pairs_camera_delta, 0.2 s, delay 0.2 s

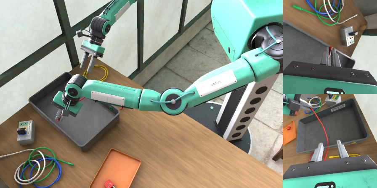R -261 -124 1314, -36 92 17, -74 -39 55, 41. L -348 102 1190, -49 63 60, -85 -51 -16, 8. Base. Camera 1145, 1 -61 -79

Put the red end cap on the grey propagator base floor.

R: position x=+0 y=+0 z=+0 | L: position x=+24 y=+16 z=+2 rotation rx=+4.6 ry=-6.9 rz=-19.1 grip=-8 | base forward=+0 left=+0 turn_left=+0.0
